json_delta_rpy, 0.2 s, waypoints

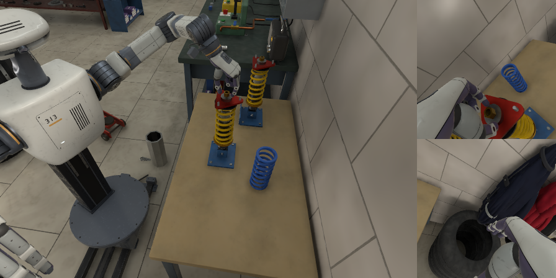R 546 -302 494, 0 0 -100, 100 0 0, 96, tips 15 -12 123, 21 106 124, 4 106 125, -13 107 122, -28 104 102. L 538 369 355, 0 0 -100, -99 -16 0, 19, tips 15 -23 124, 15 -71 126, 7 -43 74, -10 -40 66, -22 -40 59. Base. Camera 838 -258 840, -35 59 -73, 86 52 0

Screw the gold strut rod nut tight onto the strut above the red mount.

{"right": {"position": {"x": 0.4, "y": -0.4, "z": -0.3}}, "left": {"position": {"x": 0.9, "y": -0.3, "z": -0.2}, "rotation": {"roll": 0.0, "pitch": 0.0, "yaw": 29.5}, "thumb": {"thumb_x": 0.5, "thumb_y": -0.2, "thumb_z": 0.0}, "index": {"index_x": 0.3, "index_y": -0.5, "index_z": -0.1}, "middle": {"middle_x": 0.0, "middle_y": -0.1, "middle_z": 0.2}, "little": {"little_x": 0.2, "little_y": 0.0, "little_z": 0.1}}, "base": {"forward": -0.1, "left": 0.0, "turn_left": 0.0}}
